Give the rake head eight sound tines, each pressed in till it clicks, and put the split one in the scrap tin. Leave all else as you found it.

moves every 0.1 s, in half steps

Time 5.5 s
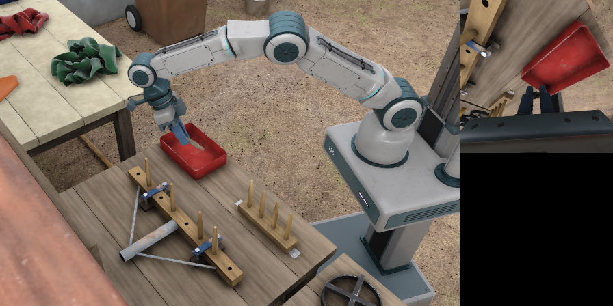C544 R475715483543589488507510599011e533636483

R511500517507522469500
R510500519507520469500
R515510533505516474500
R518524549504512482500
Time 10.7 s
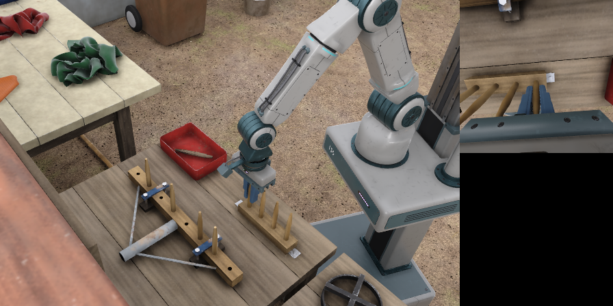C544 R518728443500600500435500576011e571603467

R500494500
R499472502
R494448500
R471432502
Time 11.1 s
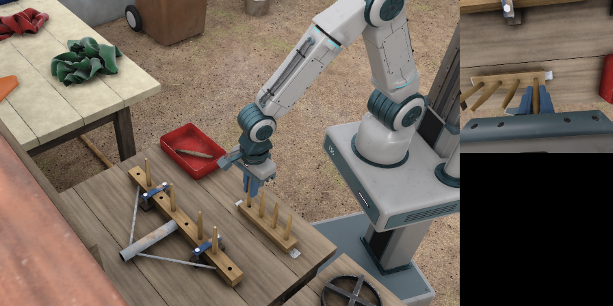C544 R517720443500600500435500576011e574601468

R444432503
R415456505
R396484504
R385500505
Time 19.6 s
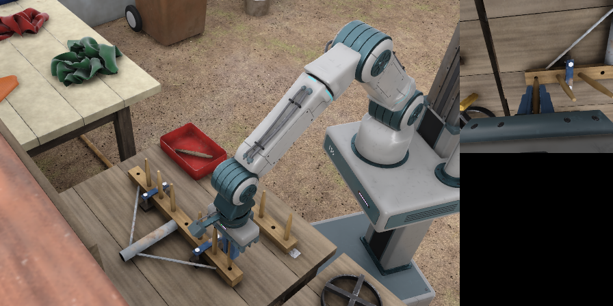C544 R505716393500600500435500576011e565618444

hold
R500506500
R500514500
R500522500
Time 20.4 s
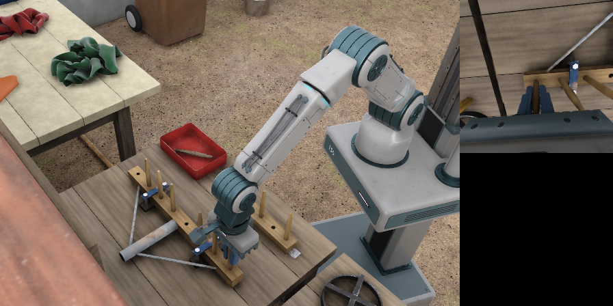C544 R505723393500600500435500576011e563620442

R500530500
R499528502
hold
hold
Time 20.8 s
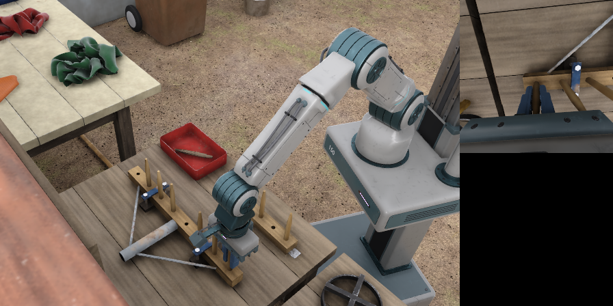C544 R505725393499600499435500576012e563621442

hold
R501506503
R501498503
R501496503
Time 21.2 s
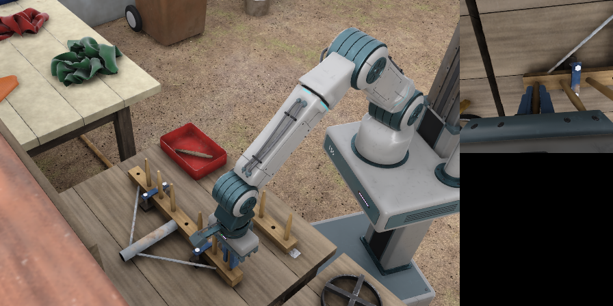C544 R505725393499600499435500576011e563621442

R501494503
hold
hold
R501494503501502498519
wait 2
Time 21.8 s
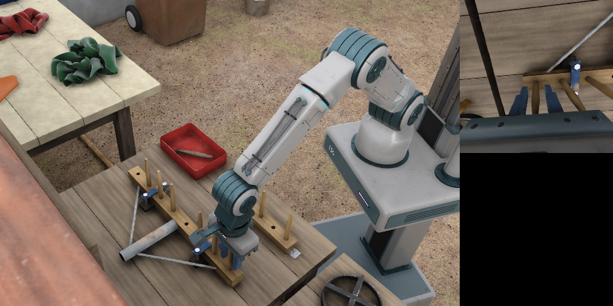C544 R505724393500600500436500577030e563620442

hold
R510498508
R527490520
R550486533
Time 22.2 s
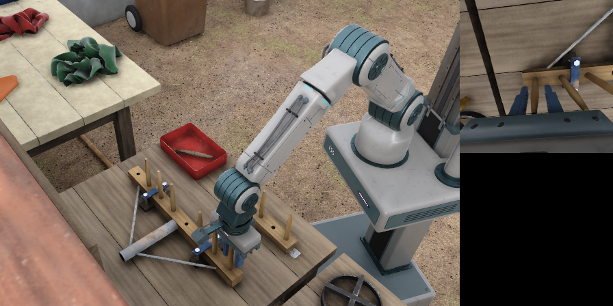C544 R507723395500600500436500577030e565618443

R573490544
R586500551
R590510552
R585518553
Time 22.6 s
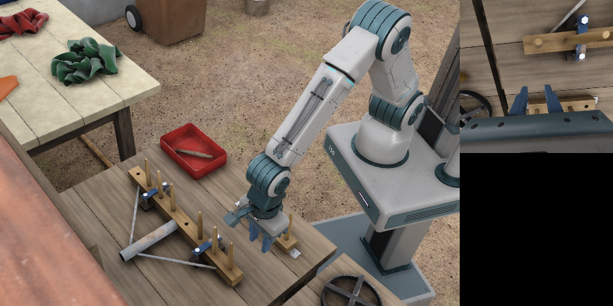C544 R524723405500600499436500577030e574608450

R579520557
R568516553
R552512543
R533508527
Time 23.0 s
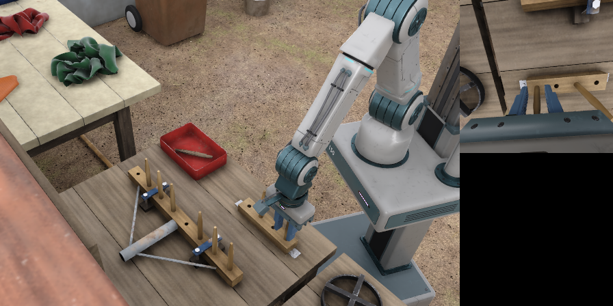C544 R539727416500600499436501577030e581602456

R513504511
hold
hold
R500500500
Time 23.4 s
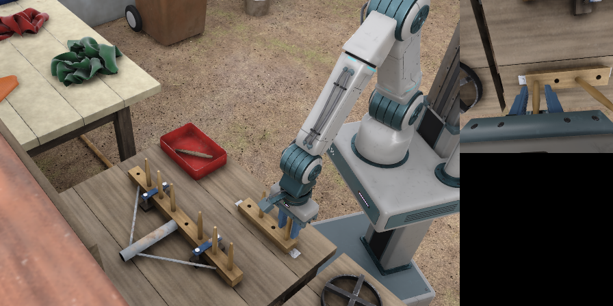C544 R540727417500600499436501577030e582602456

R500500500500498500470
hold
hold
hold
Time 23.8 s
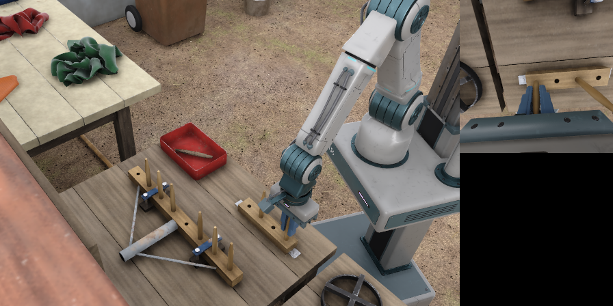C544 R540727417500600500435500576011e582602456

R500496500
R500476500
R496452500
R480432503
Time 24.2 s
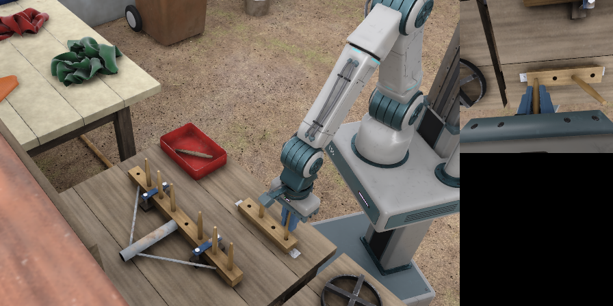C544 R540721417500600499435500576011e584600459

R457430506
R428452510
R406480512
R395498513
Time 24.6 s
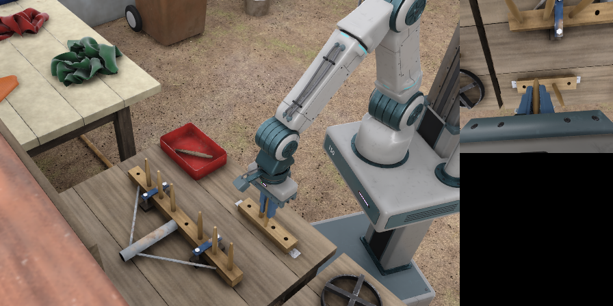C544 R524712419501600500435501576011e581600461

R393502512
R395500513
R395500513
R395502513
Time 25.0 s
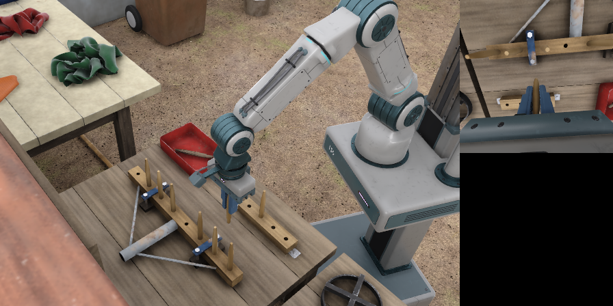C544 R501712422501600500435500576011e569607459

R398502511e442544485
R404502512
R416504509
R435514508
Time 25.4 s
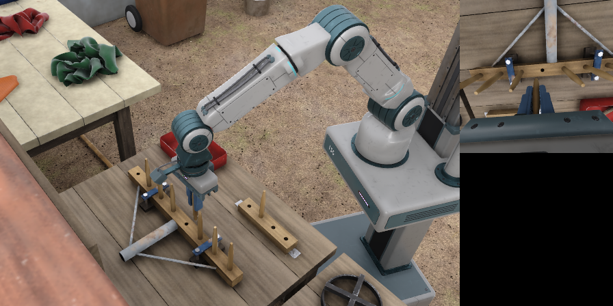C544 R482713424500600500435500576011e556617457

R457522506
R480518501
hold
hold
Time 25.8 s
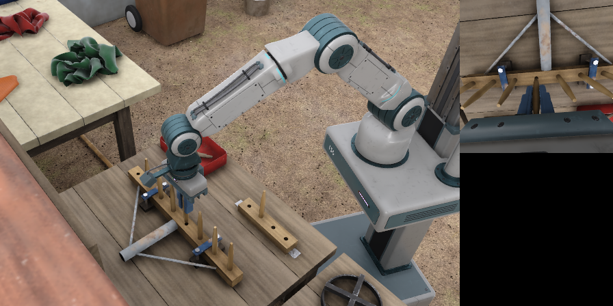C544 R478716425500600500435500576011e552621456

hold
R500506500
R499514502
R499520502
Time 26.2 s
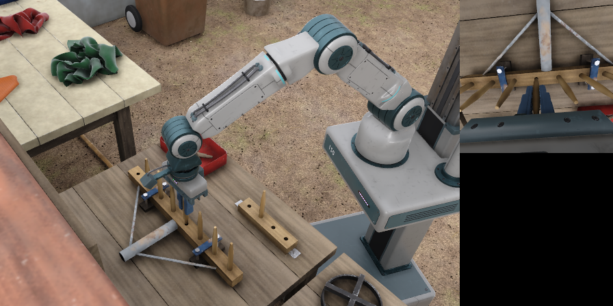C544 R478718425500600500435500576011e551622456

R500522500
R500526500
R500530500
R500532500
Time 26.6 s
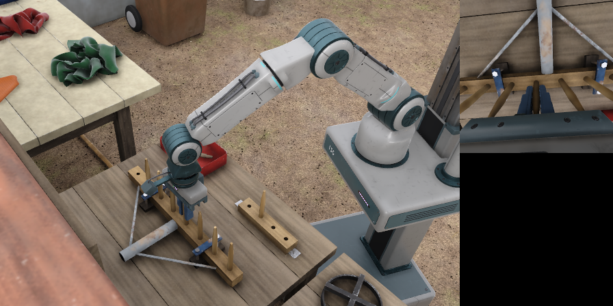C544 R478723425500600500435500576011e550624455

R500528500
R500526500
hold
hold
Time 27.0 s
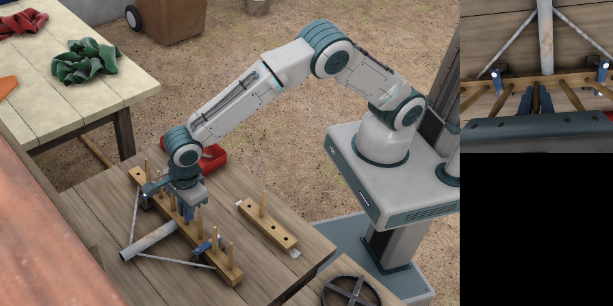C544 R478724424499600499435500576011e550624455

hold
R500508500
R500498500
R500496500
hold
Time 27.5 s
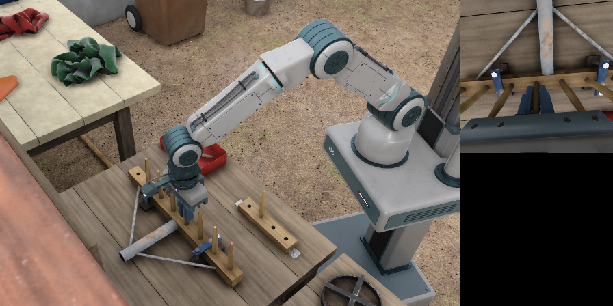C544 R478724424500600500435500576011e550624455

hold
R499496502501502498519
hold
hold
hold
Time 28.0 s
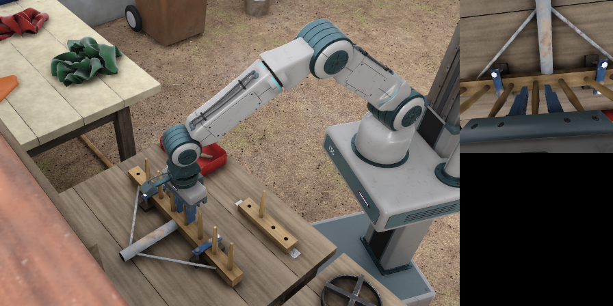C544 R478723425500600500436500577030e550624455

R511496504
R529490515
R554486520
R579490516
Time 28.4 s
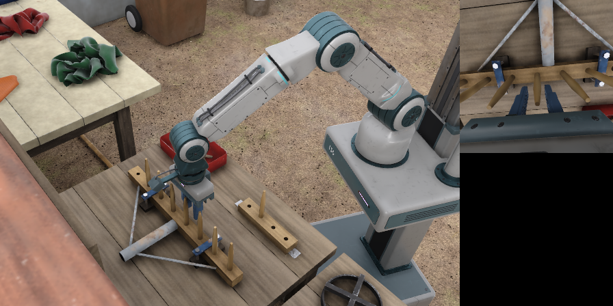C544 R484722427500600500436500577030e554619457

R594496505
R598506494
R597512491
R598516495
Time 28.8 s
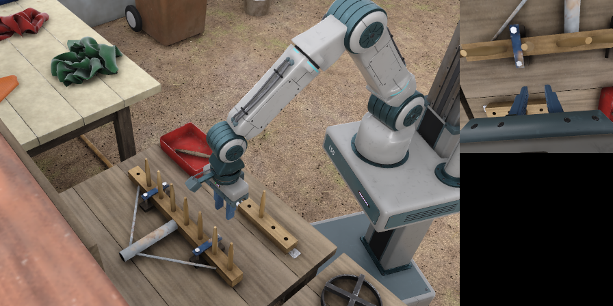C544 R504723427500600500436500577030e565610458

R593518509
R586520527
R570518536
R551514534
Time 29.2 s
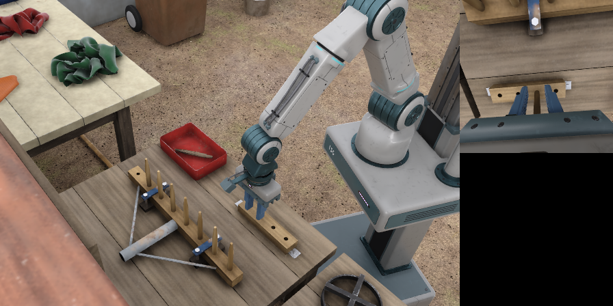C544 R520726430500600500436500577030e574604461

R530508524
R513504511
hold
hold
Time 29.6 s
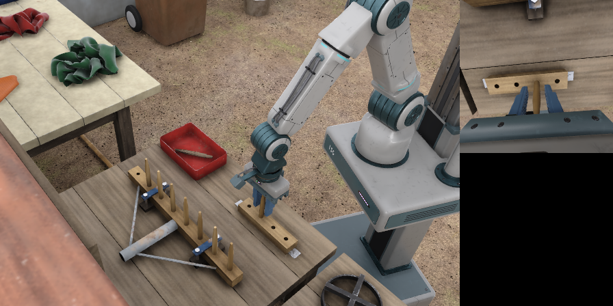C544 R526728434500600500436500577030e575602462

R500500500500500500470
hold
hold
hold
R498496499
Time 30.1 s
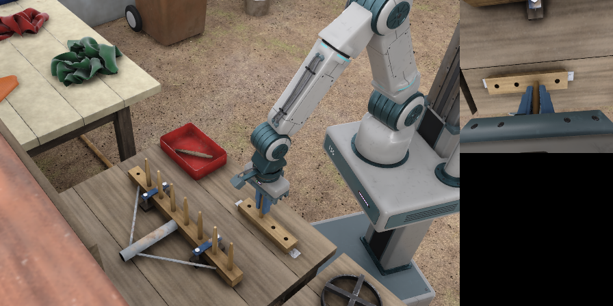C544 R526728434500600500436500577011e575602462

R498474499
R495448502
R478430513
R454428528
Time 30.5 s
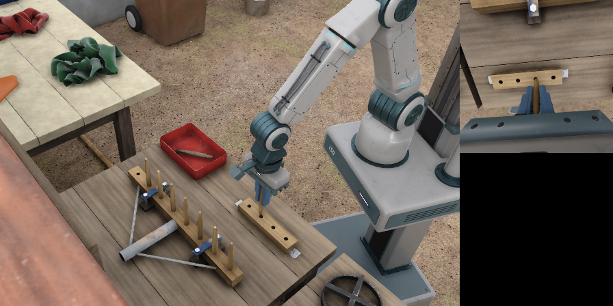C544 R524719435500600500436500577011e579599466

R425452541
R409482552
R402500558
R400502557
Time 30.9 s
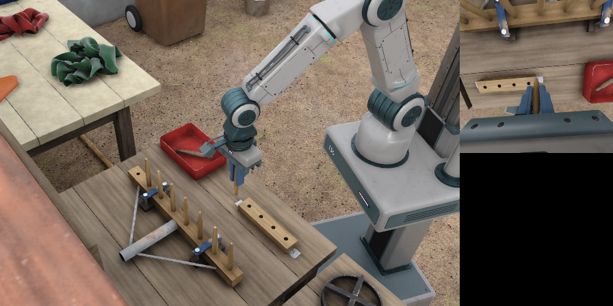C544 R509712444501600500436500577011e572602469

R403500556
R401500555
R401500555e440540508
R402502558e439544510
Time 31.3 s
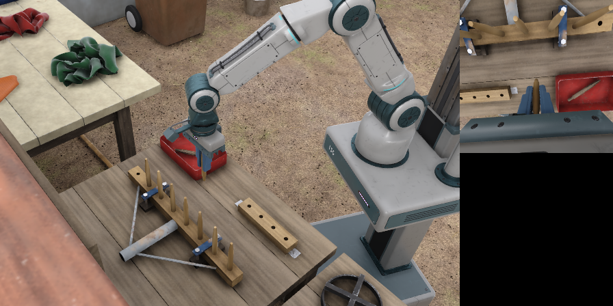C544 R485712457501600500436500577011e559609471

R403502556
R401500555
R400500553
R399502544499500502500
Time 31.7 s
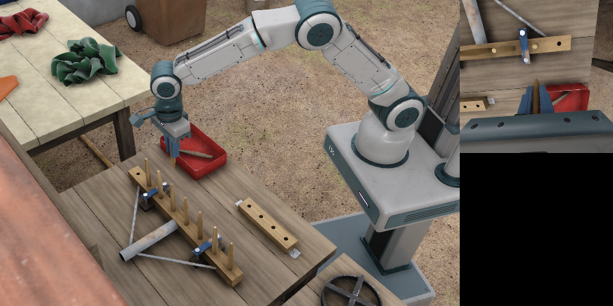C544 R464712469501600500436500577011e545621475

R398502516
R402504487
R427514473
R455522473
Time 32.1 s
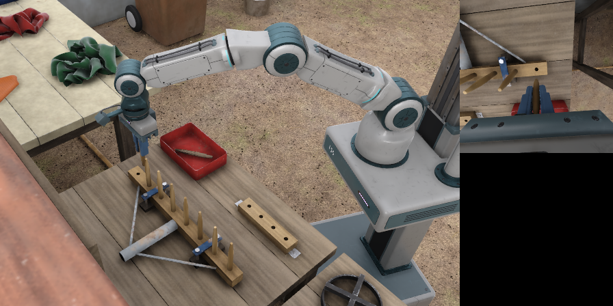C544 R445714469501600500436500577011e531640476

R480516484
R494506493
hold
hold
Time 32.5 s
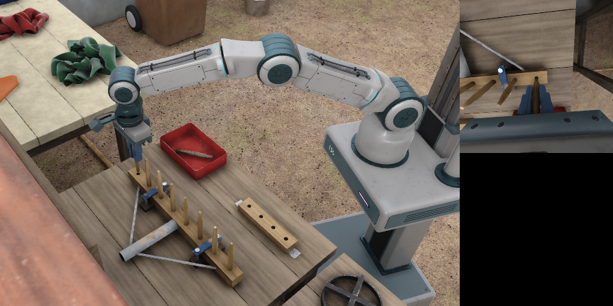C544 R443716467500600500436500577011e529644475

hold
R498510499
R498520499
R498530499
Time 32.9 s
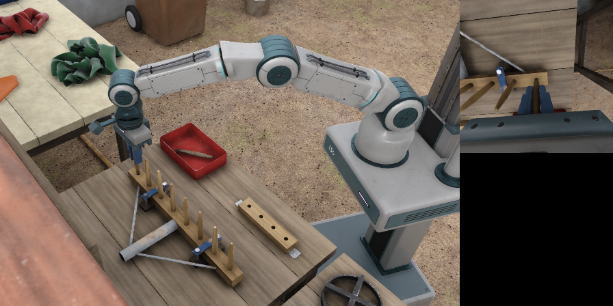C544 R443719467500600500436500577011e529645475

R500532500
R500538500
R500538500
R500524500
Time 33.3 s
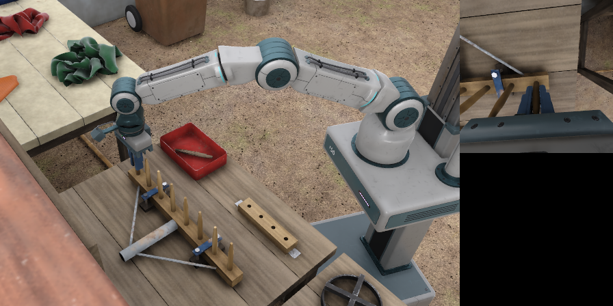C544 R443724467499600500436499577011e528647475

hold
hold
R500510500
R500498500
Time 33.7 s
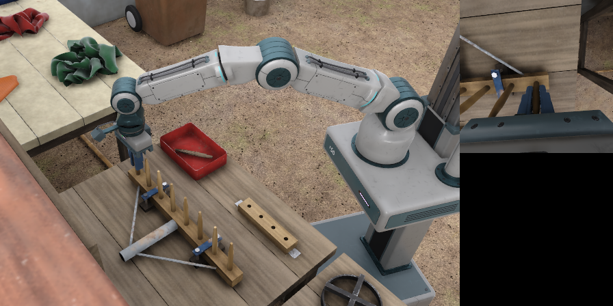C544 R443724467499600500436500577011e528647475

R500494500
hold
hold
R500494500501500498519
hold
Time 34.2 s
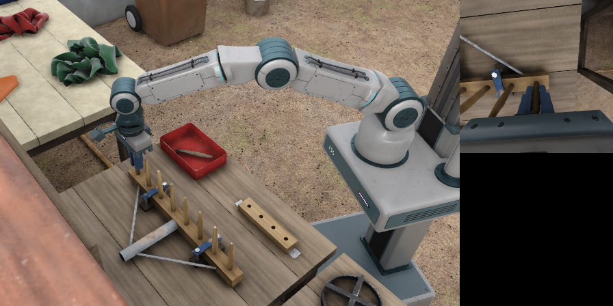C544 R442723467500600500436500577025e528647475

hold
hold
R501488503
R507464505
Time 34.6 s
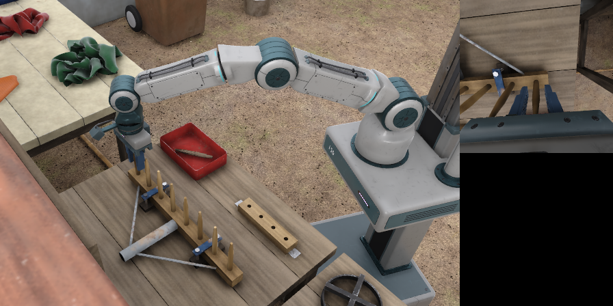C544 R443721467500600500436500577030e528647475

R513434511
R520412516
R526400522500500500530
R533400527
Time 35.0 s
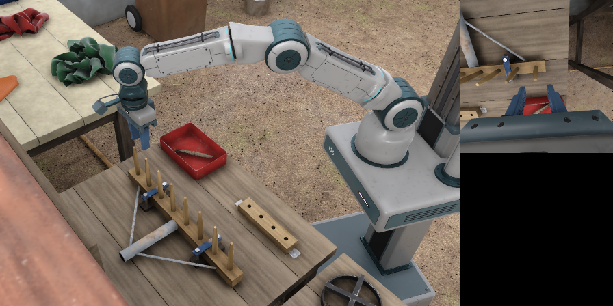C544 R447703470500600500436500577054e533636477

R531410526
R526428522
R518454515
R508478507
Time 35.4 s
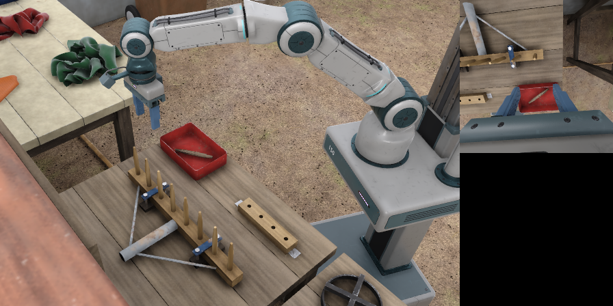C544 R452689475500600500436500577060e540627480

hold
hold
hold
hold
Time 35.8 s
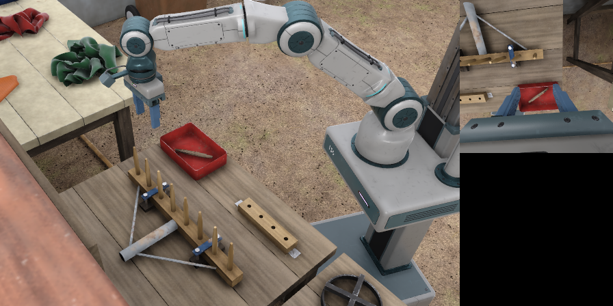C544 R452689475500600500436500577060e540627480

hold
hold
hold
hold
